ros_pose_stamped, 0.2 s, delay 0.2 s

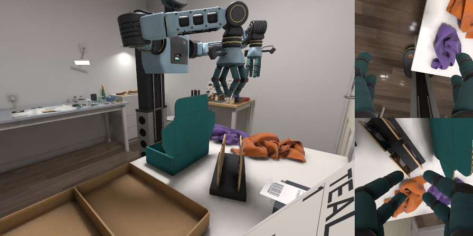R 491 -323 272, -1 0 -100, -90 43 1, 26, tips 19 -21 131, 19 21 131, -19 20 131, -19 -20 131. L 506 84 320, 0 0 -100, 0 -100 0, 112, tips 19 66 131, 19 -66 131, -19 -66 131, -19 66 131. Base. Camera 643 -902 331, -50 83 -25, 86 52 -1
right_pose: {position: {x: 0.4913, y: -0.3231, z: 0.2724}, orientation: {x: 0.534, y: -0.845, z: -0.005, w: 0.004}}
right_gripper: {position: 0.0255}
right_thumb: {thumb_x: 0.0186, thumb_y: -0.0212, thumb_z: 0.1310}
right_index: {index_x: 0.0186, index_y: 0.0205, index_z: 0.1313}
right_middle: {middle_x: -0.0186, middle_y: 0.0205, middle_z: 0.1313}
right_ring: {ring_x: -0.0186, ring_y: -0.0205, ring_z: 0.1313}
left_pose: {position: {x: 0.5062, y: 0.0837, z: 0.3203}, orientation: {x: -1.000, y: 0.000, z: 0.001, w: 0.001}}
left_gripper: {position: 0.1117}
left_thumb: {thumb_x: 0.0186, thumb_y: 0.0661, thumb_z: 0.1310}
left_index: {index_x: 0.0186, index_y: -0.0661, index_z: 0.1310}
left_middle: {middle_x: -0.0186, middle_y: -0.0661, middle_z: 0.1310}
left_ring: {ring_x: -0.0186, ring_y: 0.0661, ring_z: 0.1310}
base: {forward: 0.0000, left: 0.0000, turn_left: 0.000}

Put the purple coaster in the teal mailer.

right_pose: {position: {x: 0.5018, y: -0.3264, z: 0.1948}, orientation: {x: 0.727, y: -0.686, z: 0.001, w: 0.001}}
right_gripper: {position: 0.0258}
right_thumb: {thumb_x: 0.0186, thumb_y: -0.0208, thumb_z: 0.1308}
right_index: {index_x: 0.0186, index_y: 0.0208, index_z: 0.1313}
right_middle: {middle_x: -0.0186, middle_y: 0.0208, middle_z: 0.1313}
right_ring: {ring_x: -0.0186, ring_y: -0.0208, ring_z: 0.1313}
left_pose: {position: {x: 0.5062, y: 0.0836, z: 0.3202}, orientation: {x: -1.000, y: -0.001, z: 0.001, w: 0.001}}
base: {forward: 0.0000, left: -0.0001, turn_left: 0.000}
